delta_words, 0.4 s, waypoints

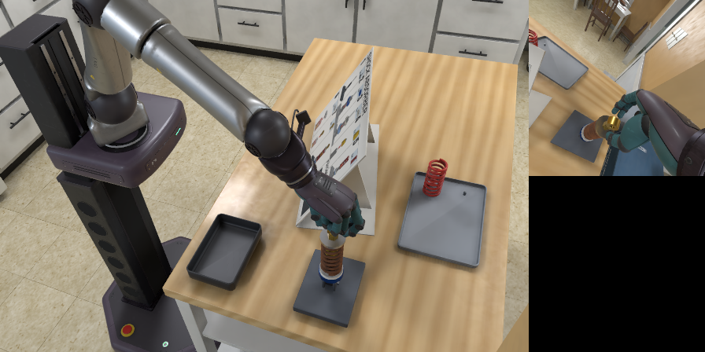R 78 698 544, 0 100 0, 93 0 -37, 35, tips 15 22 124, 23 72 125, 7 72 125, -10 40 66, -21 39 60. Base. Camera 930, -5 71 70, 100 7 0

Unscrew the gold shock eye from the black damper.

R down 3 close 2t500502500i500498500m500498500l500500500 B500500500
